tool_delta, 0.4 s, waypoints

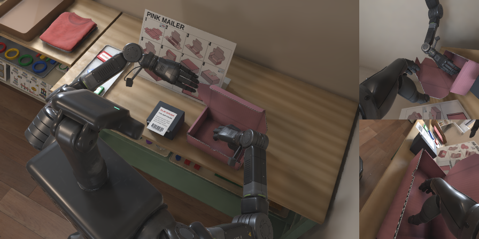R 201 1167 623, 11 98 15, -75 -2 66, 85, tips 14 -4 124, 20 95 125, 4 96 125, -12 97 122, -28 97 106. L 36 949 757, 71 69 11, -54 44 72, 78, tips 15 -1 124, 21 -93 126, 4 -94 126, -12 -93 121, -27 -91 108. Base. Camera 1924, 1 84 54, 100 -1 0

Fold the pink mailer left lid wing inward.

R504497511500501500498t501502500i501499501m500499500r500499500l500499500 L501512510496510466483t500494500i500504500m501505500r500507500l500503501 B500500500
